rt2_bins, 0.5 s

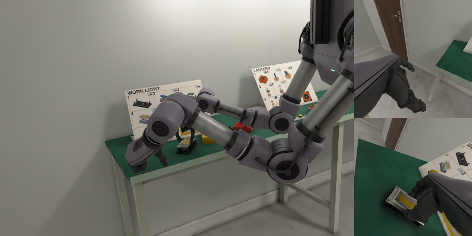R 577 -324 47, 2 -1 -100, 99 -17 2, 35, tips 15 20 124, 22 69 125, 5 71 126, -12 43 56, -28 40 51. L 607 135 143, -3 -51 -86, -100 -3 5, 58, tips 15 3 124, 25 -95 126, 5 -44 74, -11 -40 66, -27 -38 59. Base. Camera 338 881 493, 21 -94 -27, -98 -19 -10

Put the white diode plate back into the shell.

0 128 128 127 128 128 128 145 127 111 131 129 138 130 128 140 131 128 128 128 128 128 128 128 128 128 128 128 128 101 128 128 128 128 128 128 128 128 128 128 128 128 128 128 128 128 128 128
